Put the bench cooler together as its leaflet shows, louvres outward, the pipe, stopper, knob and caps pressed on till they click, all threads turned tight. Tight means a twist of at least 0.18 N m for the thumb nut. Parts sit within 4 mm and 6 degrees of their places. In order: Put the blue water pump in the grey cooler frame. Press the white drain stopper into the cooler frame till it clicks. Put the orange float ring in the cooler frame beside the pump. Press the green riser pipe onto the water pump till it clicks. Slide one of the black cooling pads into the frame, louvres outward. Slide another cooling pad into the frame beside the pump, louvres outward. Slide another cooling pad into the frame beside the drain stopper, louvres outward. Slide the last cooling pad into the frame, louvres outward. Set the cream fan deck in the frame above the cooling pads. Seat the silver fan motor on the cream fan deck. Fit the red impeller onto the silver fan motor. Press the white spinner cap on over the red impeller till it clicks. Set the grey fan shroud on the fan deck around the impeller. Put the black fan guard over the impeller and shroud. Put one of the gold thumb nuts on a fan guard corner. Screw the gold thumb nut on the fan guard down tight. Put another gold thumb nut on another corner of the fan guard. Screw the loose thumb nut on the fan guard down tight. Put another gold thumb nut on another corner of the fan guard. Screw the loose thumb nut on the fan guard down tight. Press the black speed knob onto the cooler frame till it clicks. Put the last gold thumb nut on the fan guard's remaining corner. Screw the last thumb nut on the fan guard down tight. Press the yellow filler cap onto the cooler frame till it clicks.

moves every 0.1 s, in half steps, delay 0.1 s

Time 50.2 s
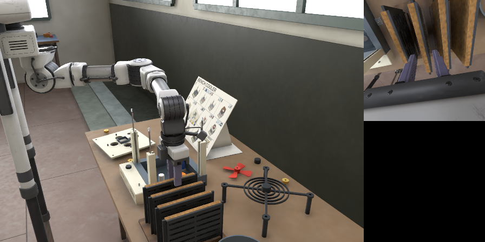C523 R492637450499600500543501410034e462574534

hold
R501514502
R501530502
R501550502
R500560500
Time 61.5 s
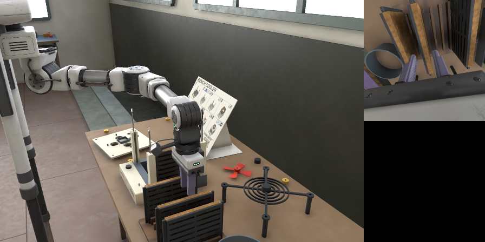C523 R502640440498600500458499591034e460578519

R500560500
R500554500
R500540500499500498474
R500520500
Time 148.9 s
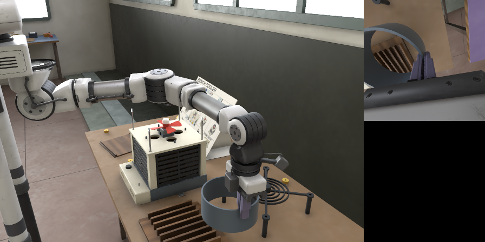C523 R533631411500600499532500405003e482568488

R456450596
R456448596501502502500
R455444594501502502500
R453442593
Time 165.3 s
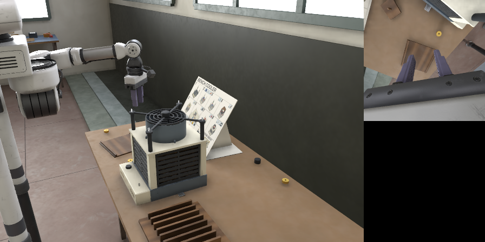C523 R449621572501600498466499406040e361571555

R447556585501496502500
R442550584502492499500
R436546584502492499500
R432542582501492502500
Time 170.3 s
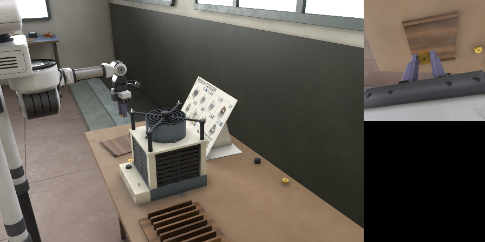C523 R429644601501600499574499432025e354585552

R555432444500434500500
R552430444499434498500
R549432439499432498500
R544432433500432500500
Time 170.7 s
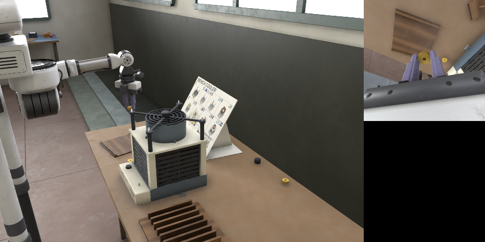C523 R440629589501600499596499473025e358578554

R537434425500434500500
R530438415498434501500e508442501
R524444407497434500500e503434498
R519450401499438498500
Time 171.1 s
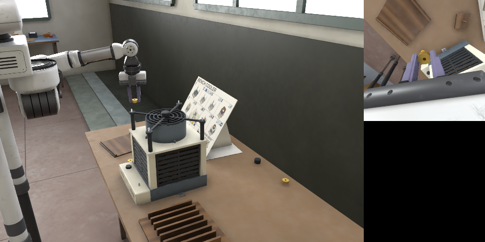C523 R447616574500600500598500520025e360567554

R511456397499442498500
R507462395498448501500
R504466395498452501500
R503472401497460500500
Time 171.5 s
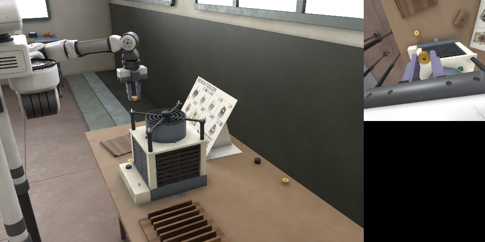C523 R449607552500600500583500556025e360559553

R502480412499470498500
R501492433497482500500
R501502453
R501510476497496500500
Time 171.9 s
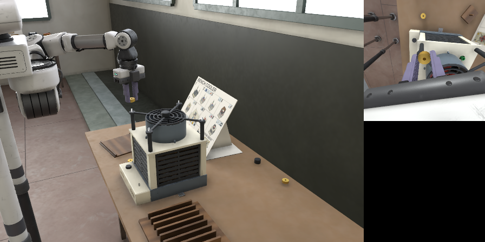C523 R449604536500600499571501570025e362554552

R501516492500498500500
R500512500
hold
R500500500
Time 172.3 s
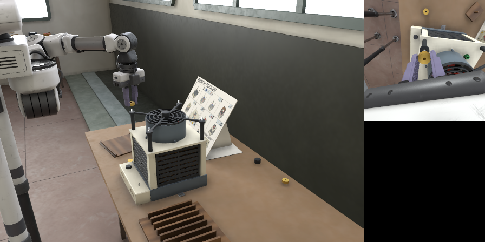C523 R450606534500600499570501571025e362554552

hold
R500502500
R500508500e500510503
R500514500e501514504
R500514500
R500512500
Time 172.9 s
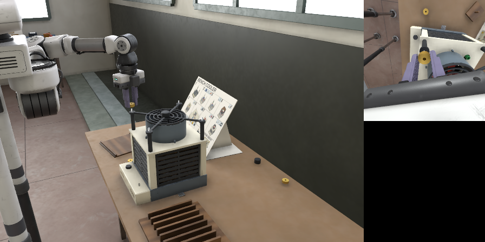C523 R450608534500600499570501571025e362556553

R500512500
R500512500
hold
hold
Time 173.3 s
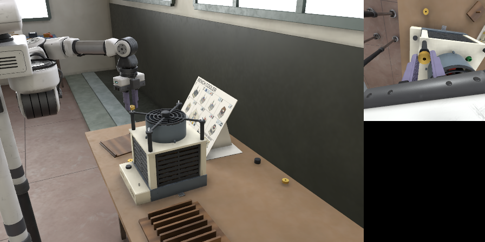C523 R450611534500600499570501571025e362557553

hold
R500504500
R500508500500508500500
R500506500500548500500
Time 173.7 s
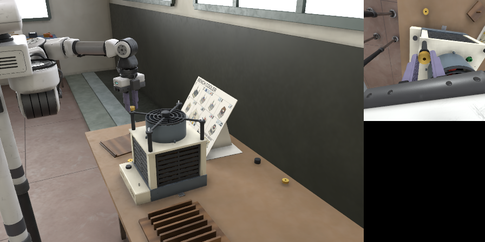C523 R450611534500600499572501570025e362557553

R500504500500590500500
R500504500500614500500
R500504500500620500500e507544509
R500504500500622500500
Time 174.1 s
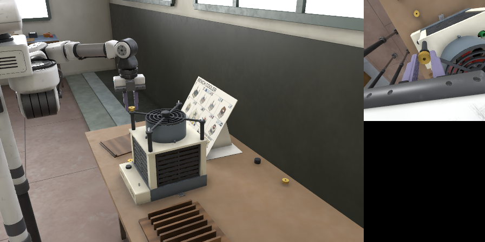C523 R450611534500600499600500506025e363564555

R500504500500622500500e501508502
R500504500500622500500
R500504500500622500500e500504500
R500502500500622500500e499494498
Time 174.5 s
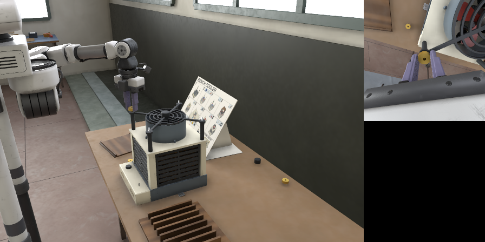C523 R450611534500600500570500429025e363566555

R500502500500620500500
R500502500500620500500e502514503
R500502500500620500500e500498500
R500502500500622500500
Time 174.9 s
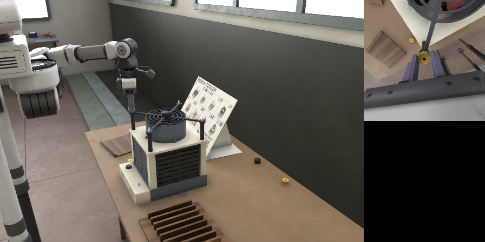C523 R450611534500600499492499400025e363566555

R500502500500620500500e501504502
R500502500500620500500e499494498
R500502500500620500500
R500502500500620500500e500500500
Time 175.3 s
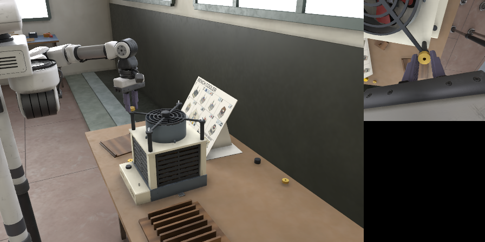C523 R450611534500600499420500440025e363566555

R500502500500620500500e499494498
R500502500500620500500
R500502500500620500500e500500500
R498502501500620500500e499494498
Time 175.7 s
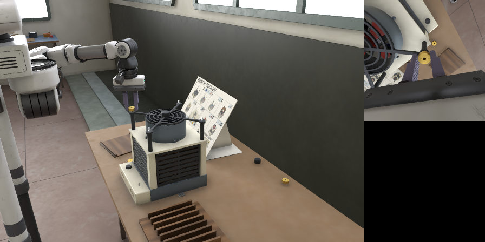C523 R450612534500600499402500521025e363566555

R498502501500620500500
R498502501500620500500e497502500
R498502501500620500500e499494498
R500502500500620500500
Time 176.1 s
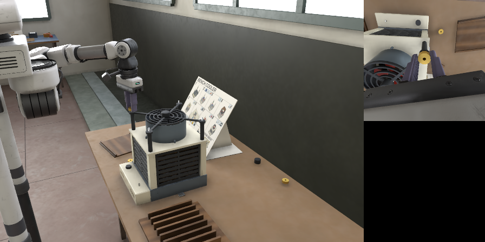C523 R450612534500600499451501587025e363565555

R501502502500614500510
R501502502500578500500
R500502503500536500500
hold
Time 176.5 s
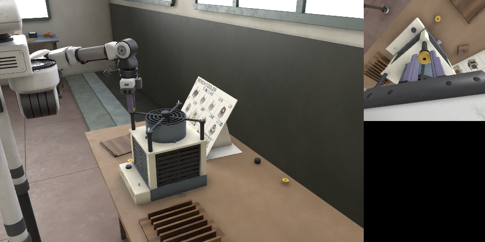C523 R450612534500600499505501600027e364569556

hold
hold
hold
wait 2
R502500499500454500500
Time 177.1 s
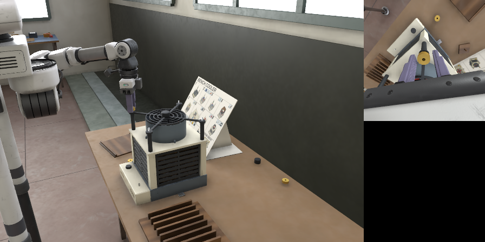C523 R449612535500600499506501600035e364570556

R500500497500408500500
R499500498500384500500
R500500500500382500500e491458492
R501500502500380500500
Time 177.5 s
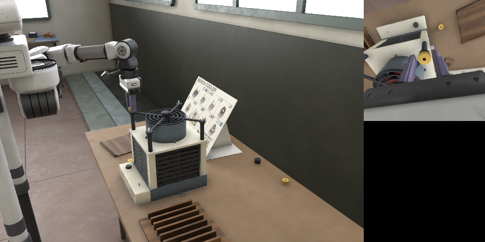C523 R450612534500600499438501579035e362563554

R500500500500380500500
R500498500500382500500
R500498500500382500500
R500500500500382500500
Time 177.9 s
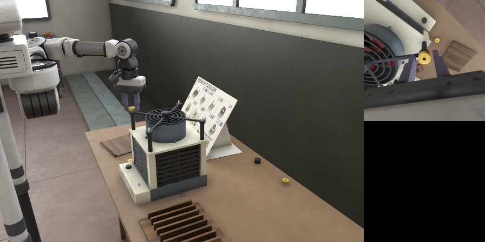C523 R450612534500600499400500506035e362555552

R500500500500380500500
R500500500500380500500
R500500500500382500500e497480492
R500500500500382500500e499488496
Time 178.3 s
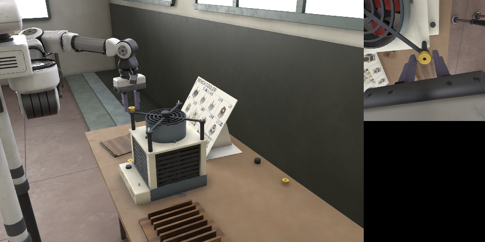C523 R450612534499600499429499429035e361547550

R500500500500382500500e497508502
R500500500500382500500e497500500
R500500500500382500500e498504501
R500500500500382500500e499496498
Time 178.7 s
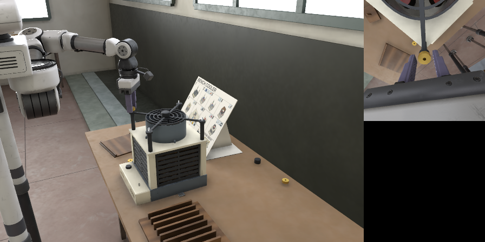C523 R450612534500600499505499400035e361547550

R502500499500382500500e500492497
R500500500501380502500e501500502
R500500500501380502500e501502502
R500500500500382500500e500508503
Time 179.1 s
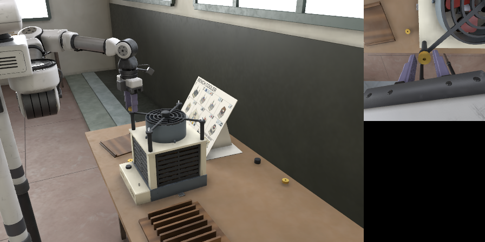C523 R450612534500600499578500438035e361547550

R500500500500382500500e498492497
R500500500500382500500e498504501
R500500500501380502500e502494499
R500500500500382500500e501510504
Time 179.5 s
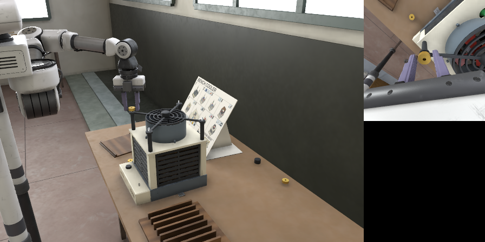C523 R450612534500600499599500517035e361547550

R500500500500388500479e500498500
R499500498500424500500
R500500500501472502500
R500500500500538500500
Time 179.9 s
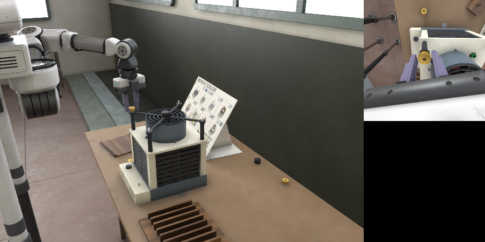C523 R450612534500600499576501565025e361546549

R500500500500588500500
R500500500500614500500e501550517
R500500500500620500500
R500500500500620500500
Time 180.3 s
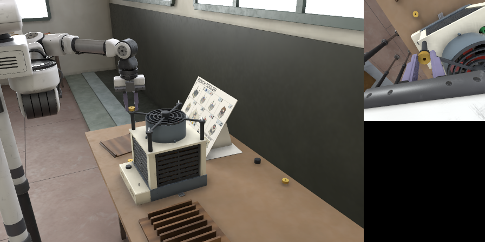C523 R450612534500600499600500499025e361555552

R500500500500618500500
R500500500500618500500
R500500500500618500500e506544511
R500500500500618500500
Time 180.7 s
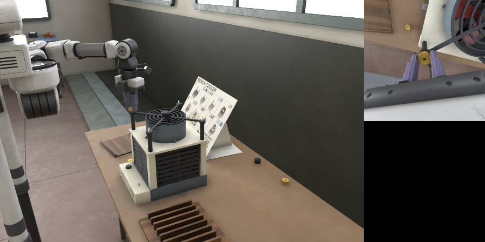C523 R450612534500600499566500425025e362563554

R500500500500618500500
R500500500500620500500e500502500
R500500500500620500500
R500500500500618500500e501506502
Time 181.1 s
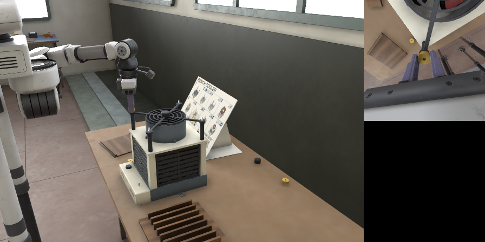C523 R450612534500600500488500401025e363566555

R500500500500618500500e499492498
R500500500500618500500
R500500500500620500500e501502502
R500498500500620500500e499492498
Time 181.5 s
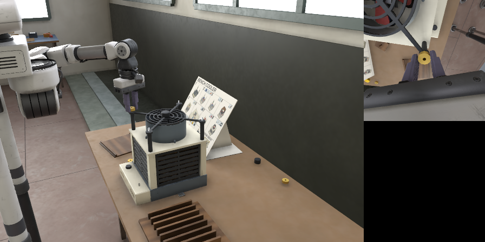C523 R450612534500600499418500442025e363567555

R500500500500618500500
R500500500500618500500e500500500
R500500500500618500500e499492498
R500500500500620500500
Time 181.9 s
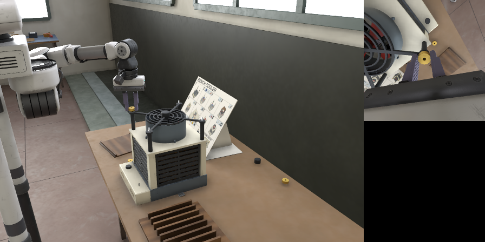C523 R450612534500600499402500522025e363565555

R500500500500620500500e502510503
R500500500500618500500e500494500
R500500500500618500500
R500500500500618500500
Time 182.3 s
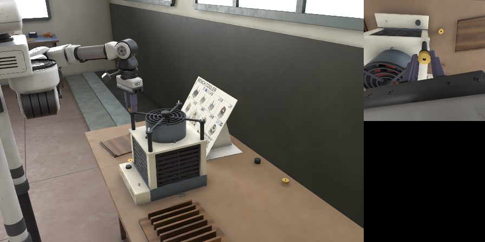C523 R450612534500600499452501587025e363566555

R500500500500612500510
R500500500500576500500
R500500500500536500500
hold
